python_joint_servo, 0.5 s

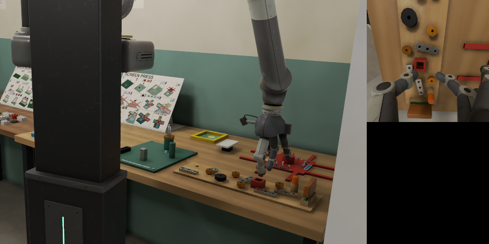R joints 58 60 -4 105 7 18 -61, 296 -438 876, 0 0 -100, 96 -26 0, 41, tips 0 -36 175, 30 121 160, 0 29 177, -30 122 159. Torso joints 974. Base. Camera -848 -532 1267, 92 31 -22, 33 -94 5
arm.servo_j([1.017, 1.045, -0.068, 1.828, 0.127, 0.322, -1.065])
arm.gripper.move(0.041)
arm.move_thumb(0.000, -0.036, 0.175)
arm.move_index(0.030, 0.121, 0.160)
arm.move_middle(0.000, 0.029, 0.177)
arm.move_ring(-0.030, 0.122, 0.159)
torso.move(0.974)
base.move(0.000, 0.000, 0.000)

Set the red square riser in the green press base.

arm.servo_j([1.026, 1.025, -0.063, 1.868, 0.132, 0.296, -1.065])
arm.gripper.move(0.047)
arm.move_thumb(0.000, -0.037, 0.176)
arm.move_index(0.030, 0.125, 0.157)
arm.move_middle(0.000, 0.034, 0.178)
arm.move_ring(-0.030, 0.125, 0.157)
